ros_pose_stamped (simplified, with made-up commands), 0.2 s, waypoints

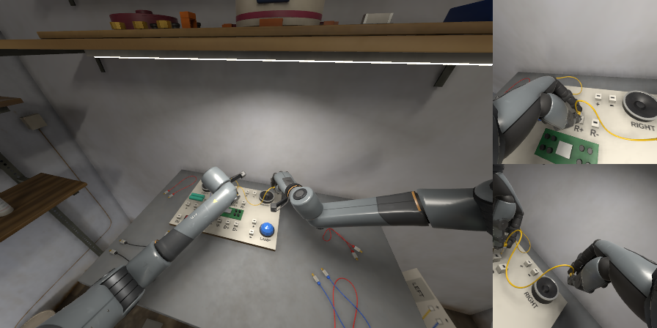R 642 -121 983, 49 9 -86, 85 16 50, 0, tips 17 39 124, 24 55 125, 6 45 121, -14 43 56. L 654 52 928, 4 -38 -92, -93 -35 10, 0, tips 13 -38 123, 24 -52 125, 6 -45 63, -14 -43 56. Base. Head 0 36. Camera 138 0 1471, 81 0 -59, 0 -100 0
right_pose: {position: {x: 0.6421, y: -0.1212, z: 0.9833}, orientation: {x: 0.614, y: 0.745, z: 0.201, w: 0.166}}
right_gripper: {position: 0.0000}
right_thumb: {thumb_x: 0.0165, thumb_y: 0.0391, thumb_z: 0.1236}
right_index: {index_x: 0.0242, index_y: 0.0549, index_z: 0.1249}
right_middle: {middle_x: 0.0056, middle_y: 0.0446, middle_z: 0.1209}
right_ring: {ring_x: -0.0136, ring_y: 0.0431, ring_z: 0.0560}
left_pose: {position: {x: 0.6542, y: 0.0518, z: 0.9279}, orientation: {x: 0.812, y: -0.551, z: 0.126, w: 0.148}}
left_gripper: {position: 0.0000}
left_thumb: {thumb_x: 0.0130, thumb_y: -0.0381, thumb_z: 0.1230}
left_index: {index_x: 0.0239, index_y: -0.0523, index_z: 0.1246}
left_middle: {middle_x: 0.0056, middle_y: -0.0452, middle_z: 0.0632}
left_ring: {ring_x: -0.0136, ring_y: -0.0431, ring_z: 0.0559}
base: {forward: 0.0000, left: 0.0000, turn_left: 0.000}
head: {pan: 0.002, tilt: 0.629}

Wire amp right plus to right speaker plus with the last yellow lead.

right_pose: {position: {x: 0.6423, y: -0.1214, z: 0.9831}, orientation: {x: 0.614, y: 0.745, z: 0.201, w: 0.166}}
right_thumb: {thumb_x: 0.0221, thumb_y: 0.0631, thumb_z: 0.1137}
right_index: {index_x: 0.0222, index_y: 0.0335, index_z: 0.1142}
right_middle: {middle_x: 0.0056, middle_y: 0.0400, middle_z: 0.1173}
right_ring: {ring_x: -0.0134, ring_y: 0.0426, ring_z: 0.0564}
left_pose: {position: {x: 0.6540, y: 0.0523, z: 0.9272}, orientation: {x: 0.814, y: -0.547, z: 0.116, w: 0.155}}
left_thumb: {thumb_x: 0.0188, thumb_y: -0.0549, thumb_z: 0.1173}
left_index: {index_x: 0.0220, index_y: -0.0352, index_z: 0.1166}
left_ring: {ring_x: -0.0135, ring_y: -0.0432, ring_z: 0.0559}
